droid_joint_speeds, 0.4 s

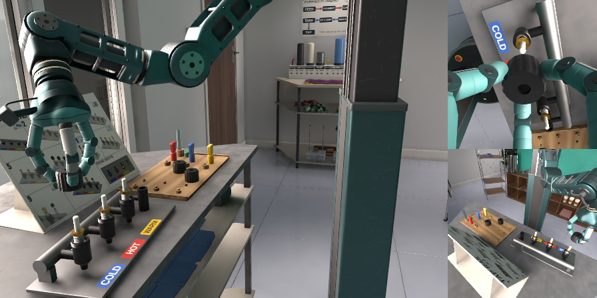R joints -37 39 72 43 -109 101, 429 355 211, 0 0 -100, 66 -75 0, 36, tips 0 -25 152, 24 14 152, -23 13 152. Torso joints 748. Base. Camera 43 930 439, 18 -94 -29, -98 -18 -3

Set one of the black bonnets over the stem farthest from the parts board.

[-0.01, -0.09, -0.20, -0.07, 0.24, -0.22, 0.86, 0.000, 0.000, 0.000, 0.000, 0.000, 0.000, 0.000, 0.000, 0.000, 0.000, 0.000, 0.000, 0.000]
